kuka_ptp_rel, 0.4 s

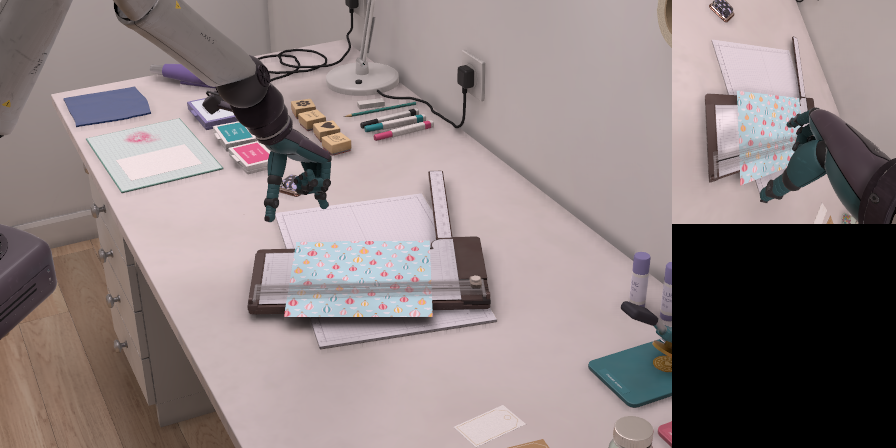R joints 54 38 23 101 -48 23 21, 469 -311 164, -28 -11 -95, 90 -37 -22, 72, tips 15 -12 123, 15 106 124, 6 43 74, -10 40 66, -22 39 60. Torso joints 688. Camera -912 -965 995, 80 34 -49, 37 -93 -4

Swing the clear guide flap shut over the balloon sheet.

PTP_REL {A1 1.31, A2 -1.36, A3 1.01, A4 1.24, A5 1.25, A6 -0.29, A7 -1.15}
